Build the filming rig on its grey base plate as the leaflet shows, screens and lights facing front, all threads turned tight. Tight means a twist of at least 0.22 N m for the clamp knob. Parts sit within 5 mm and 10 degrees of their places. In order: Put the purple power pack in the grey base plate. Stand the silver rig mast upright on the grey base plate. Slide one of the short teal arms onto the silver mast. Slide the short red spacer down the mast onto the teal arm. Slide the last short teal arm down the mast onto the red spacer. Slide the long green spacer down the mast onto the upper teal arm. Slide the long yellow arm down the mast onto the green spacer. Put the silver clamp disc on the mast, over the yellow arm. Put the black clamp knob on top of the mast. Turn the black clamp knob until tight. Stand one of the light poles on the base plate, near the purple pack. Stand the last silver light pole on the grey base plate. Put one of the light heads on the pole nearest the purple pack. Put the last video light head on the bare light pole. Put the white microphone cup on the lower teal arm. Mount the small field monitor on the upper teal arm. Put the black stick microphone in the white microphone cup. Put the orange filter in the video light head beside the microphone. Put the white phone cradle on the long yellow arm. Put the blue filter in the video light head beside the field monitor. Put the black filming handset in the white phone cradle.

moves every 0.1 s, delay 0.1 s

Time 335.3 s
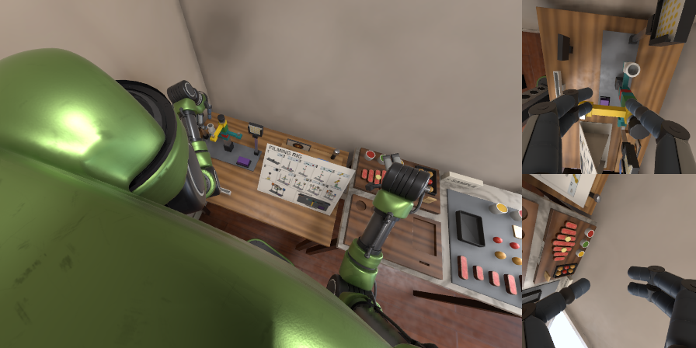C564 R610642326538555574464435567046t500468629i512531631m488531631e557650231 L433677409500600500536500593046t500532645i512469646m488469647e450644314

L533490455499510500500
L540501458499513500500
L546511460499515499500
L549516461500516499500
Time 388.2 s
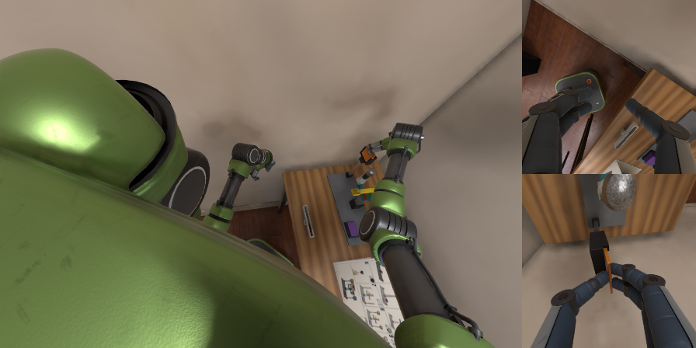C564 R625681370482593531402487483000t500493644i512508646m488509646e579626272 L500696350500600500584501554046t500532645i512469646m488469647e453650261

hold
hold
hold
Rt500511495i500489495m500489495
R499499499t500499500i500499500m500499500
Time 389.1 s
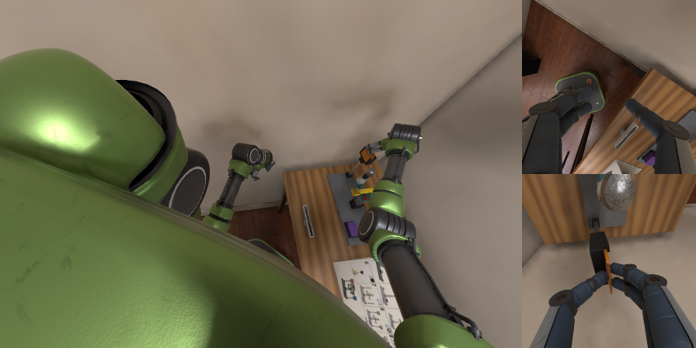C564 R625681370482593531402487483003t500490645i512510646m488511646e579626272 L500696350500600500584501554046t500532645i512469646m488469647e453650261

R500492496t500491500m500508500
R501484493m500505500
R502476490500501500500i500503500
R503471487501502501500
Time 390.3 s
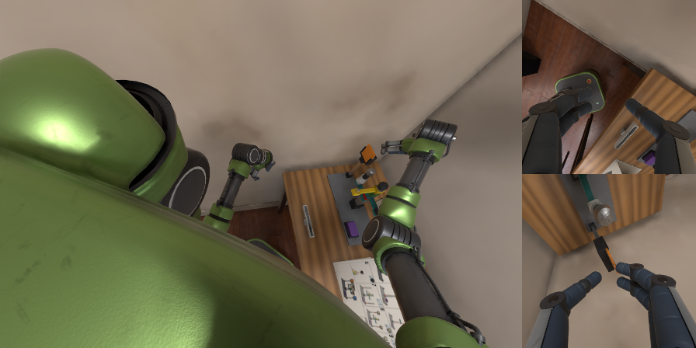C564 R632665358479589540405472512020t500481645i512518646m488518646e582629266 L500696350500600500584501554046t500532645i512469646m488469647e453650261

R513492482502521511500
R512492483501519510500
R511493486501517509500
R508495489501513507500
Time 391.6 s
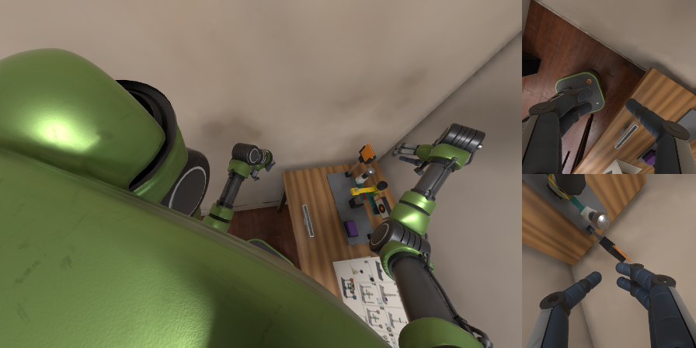C564 R638661351478584549421455541020t500481645i512518646m488518646e587629262 L500697350500600500584501554046t500532645i512469646m488469647e453650260

R502498493 B476471450
B471465441
B470464438
B473467443
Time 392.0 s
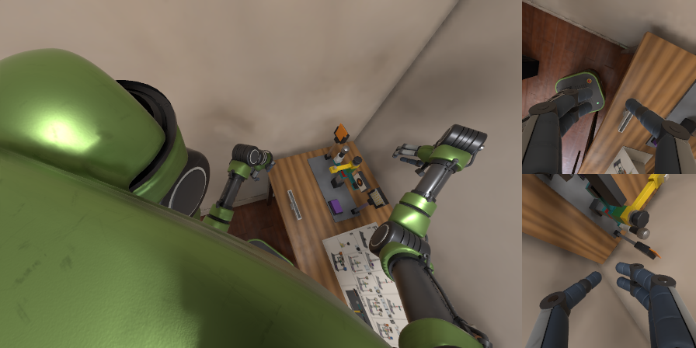C564 R638661349478584549421455541020t500481645i512518646m488518646e584629266 L500696349500600500585501553046t500532645i512469646m488469647e451650261

B479474454
B486483471
B494494488
hold
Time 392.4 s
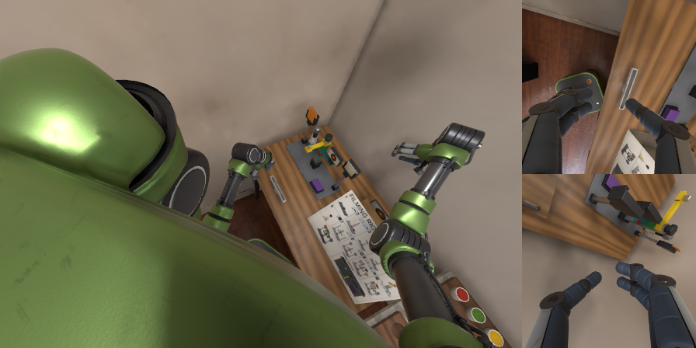C564 R637661352478584550421455540020t500481645i512518646m488518646e584629267 L499696352499600500584501554046t500532645i512469646m488469647e452650265

hold
hold
hold
hold
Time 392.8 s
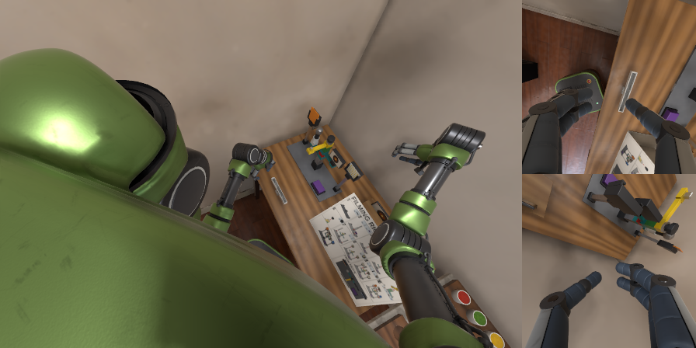C564 R638662350478584549420455541020t500481645i512518646m488518646e587629261 L501697349500600499584501553046t500532645i512469646m488469647e454650259

hold
hold
hold
hold
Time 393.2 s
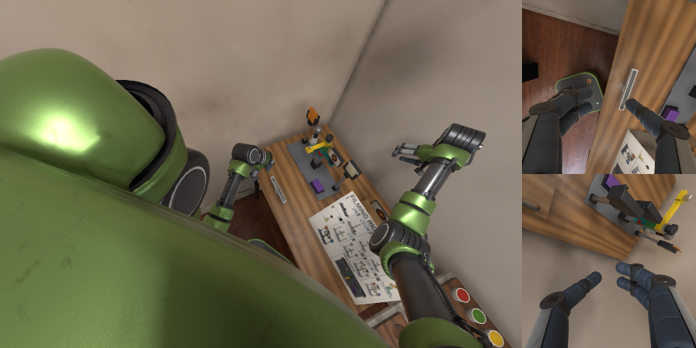C564 R638661351478584550421455541020t500481645i512518646m488518646e586629264 L500696350499600500584500554046t500532645i512469646m488469647e453650262

hold
hold
L501500498t500501500i500499500m500499500
L506508497500501500500t500503500i500497500m500497500
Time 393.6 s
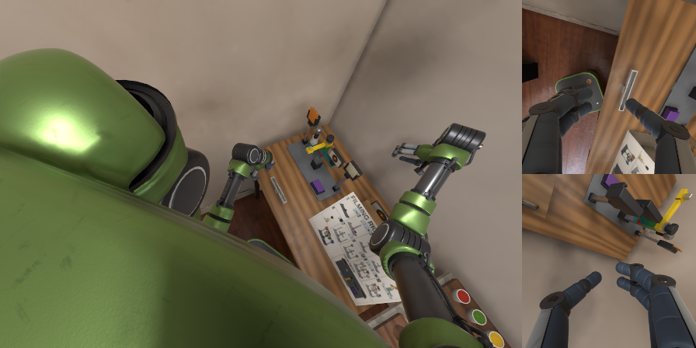C564 R638661350478584549420455541020t500481645i512518646m488518646e586629263 L500697350500600500584501554046t500532645i512469646m488469647e453650260

L512518497500503500500
L519531497500504500500i500497500
L525539497500505500500
L530546495501506499500
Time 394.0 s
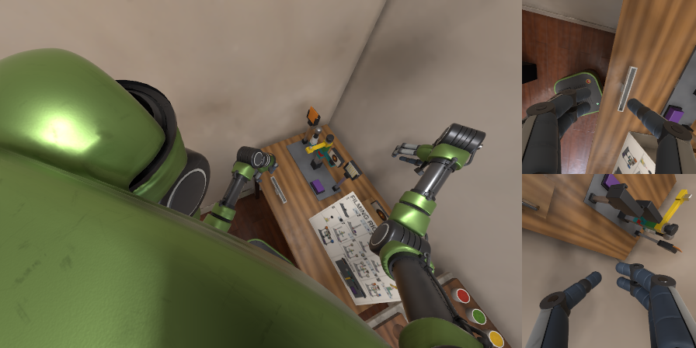C564 R638661351478584549421455541020t500481645i512518646m488518646e586629263 L505704349499600499586501551052t500535645i512466646m488466646e453650262

L533550494501507499500
L533550493501507499500
L531546494500507499500
L525538495500505499500
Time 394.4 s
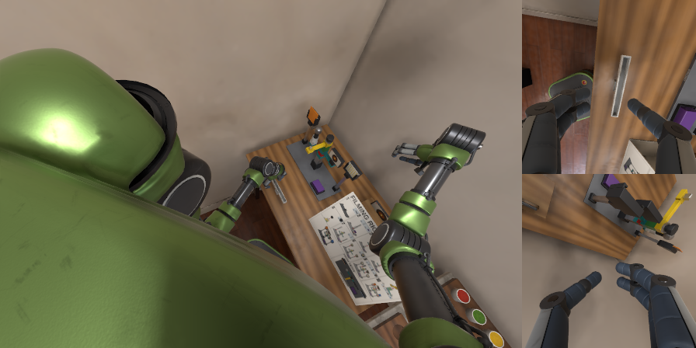C564 R638661351478584549421455541020t500481645i512518646m488518646e586629263 L516721348499600500590500544052t500535645i512466646m488466646e453651267

L519529497500504499500
L512518498
L507510498
L502504498501501500500
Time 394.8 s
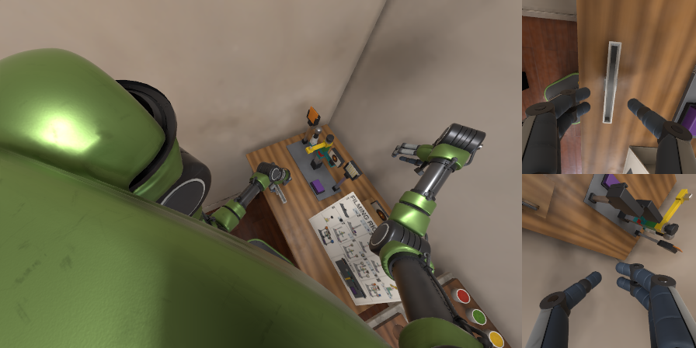C564 R638661351478584549421455541020t500481645i512518646m488518646e586629263 L522731347500600500592500540052t500535645i512466646m488466646e456652273

hold
hold
hold
L500499500
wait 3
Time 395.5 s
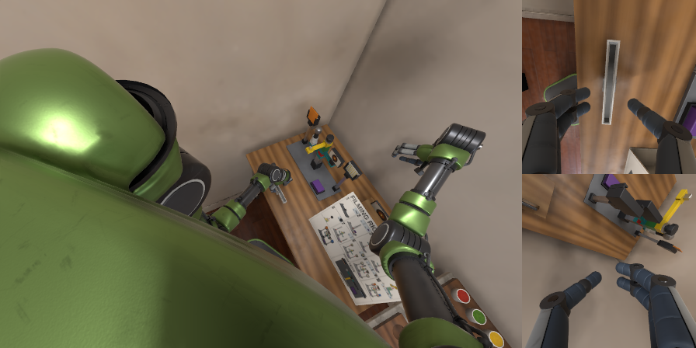C564 R638661351478584549421455541020t500481645i512518646m488518646e586629263 L523731347500600501592500539052t500535645i512466646m488466646e456652273

L499510500499499500500t500496500i500504500m500504500
L499521501t500495500i500505500m500505500
L499527502499499499500
L499526502500499499500t500495500i500505500m500505500
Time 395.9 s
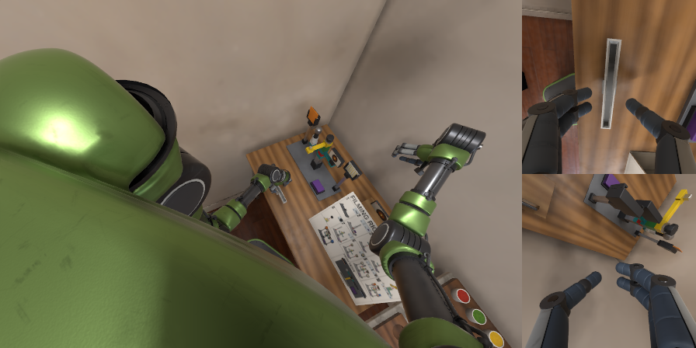C564 R638661351478584549421455541020t500481645i512518646m488518646e586629263 L523736347500600500592500540046t500532645i512469646m488469647e457652274

L499521501t500495500i500504500m500505500
L499515500t500495500i500505500m500505500
L499509499t500495500i500504500m500505500
L499505499t500495500i500504500m500505500
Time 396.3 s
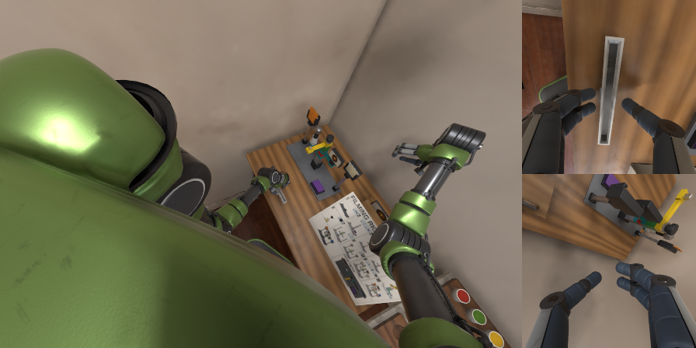C564 R638661350478584549421455541020t500481645i512518646m488518646e586629263 L523743347501600500592500540035t500526645i512474646m488475647e459652277

Lt500495500i500504500m500505500
Lt500495500i500504500m500505500
Lt500495500i500504500m500505500
Lt500495500i500504500m500505500
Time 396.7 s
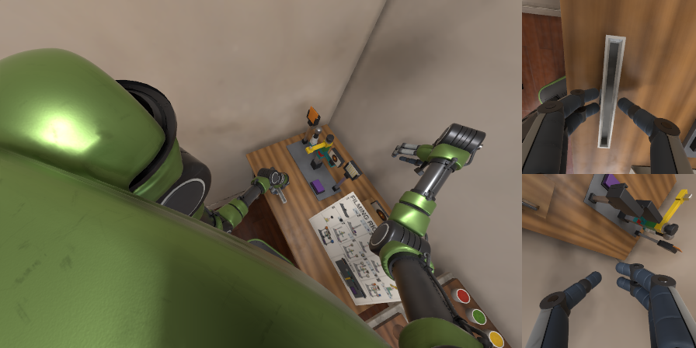C564 R638661351478584549421455541020t500481645i512518646m488518646e586629263 L523744348501600500592500540024t500521645i512478646m488480647e459652277

Lt500495500i500504500m500505500
Lt500495500i500504500m500505500
L499500499t500501500i500504500m500500499
Lt500498499i500501500m500502499
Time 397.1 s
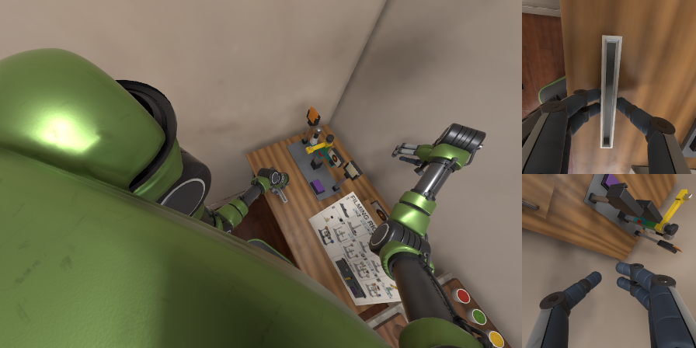C564 R638661351478584549421455541020t500481645i512518646m488518646e586629263 L523744348501600500592500540017t500517646i512482647m488483647e459652277

Lt500489496i500507498m500509497
Lt500479490i500513495m500516494
Lt500473486i500519492m500521491
R499500499500501500500 L500498499t500475487m500521491
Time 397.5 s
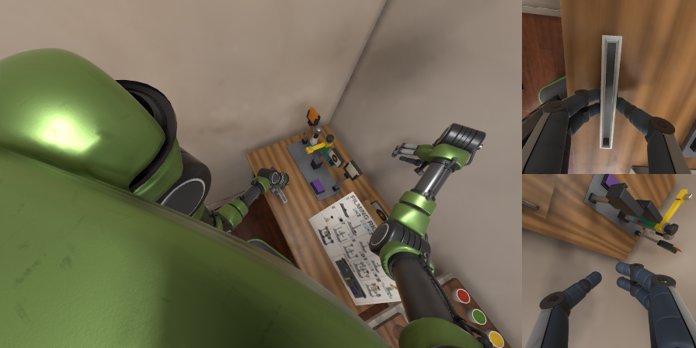C564 R638661351478584549421455541020t500481645i512518646m488518646e586629263 L523744348501600500591500540015t500515645i512483646m488484646e459652277

R500503496500504501500 L500492499t500477488
R500507493499508502500 L500485499i500520492m500522491
R500511489499513504500 L501475501
R500515487498516505500 L502466502
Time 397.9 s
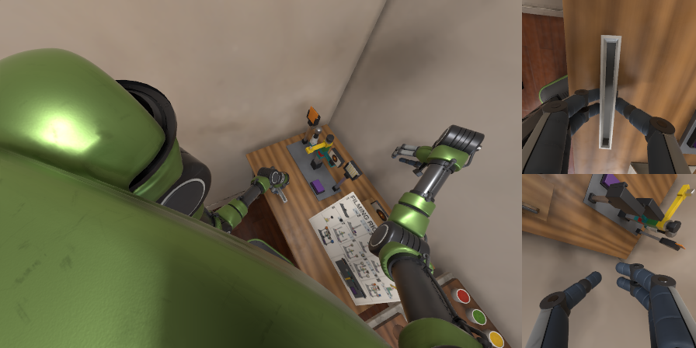C564 R638663349480584550424454546020t500481645i512518646m488518646e586630262 L523741347501600500591500540014t500514644i512483646m488484646e459652276

R500518485498519506500 L506457506
R501519484498521506500 L510451509
R501520483498522506500 L516447512
R501521483497523506500 L520444514
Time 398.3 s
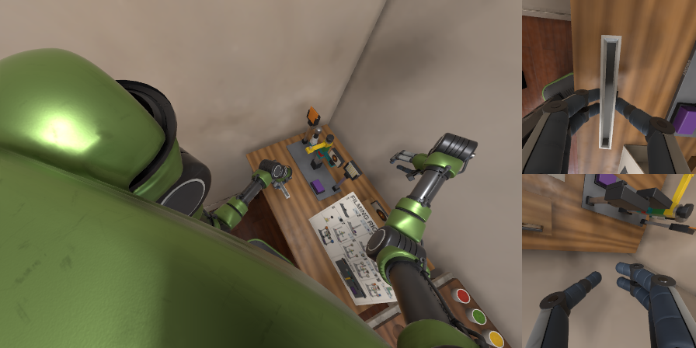C564 R639669345486584553440451562020t500481645i512518646m488518646e585632260 L525726350501600500592499540014t500514644i512483646m488484647e458652275

R501520484497523506500 L525443516500501500500
R501520484497523506500 L528442516
R500521483498522506500 L531443516
R500521483498522507500 L533444515
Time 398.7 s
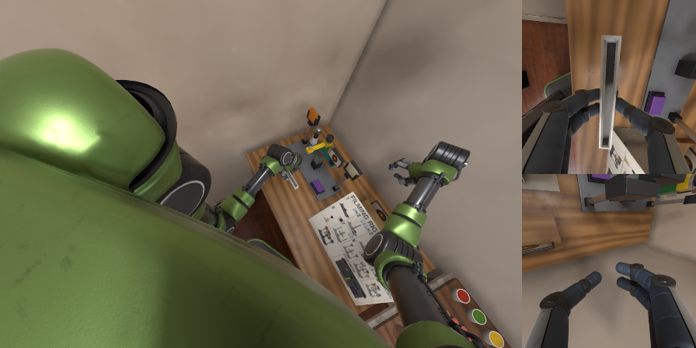C564 R639677339494585553463449578020t500481645i512518646m488518646e583634257 L534707355501600500592499540014t500514644i512483646m488484647e462652280

R500520483498522507500 L534445514500501500500
R501520484497522507500 L534445514
R501520484497522506500 L534445515
R501520484497522506500 L534446517
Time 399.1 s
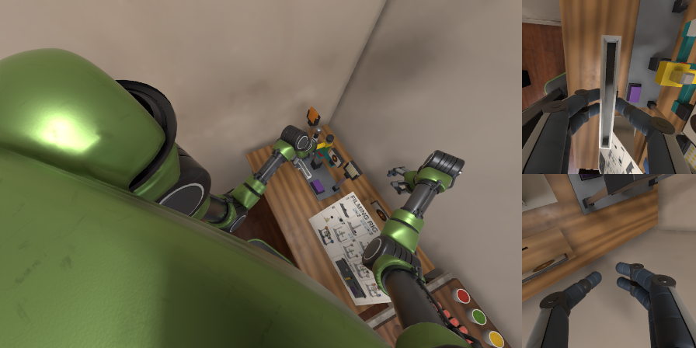C564 R640684334501586551489449586020t500481645i512518646m488518646e582636254 L546688361501600500592499539014t500514644i512483646m488484647e471651290

R501520484498523506500 L534450521499501500500
R500520484498522506500 L532455525
R500519484498521506500 L528466526
R500518485497520506500 L523477524
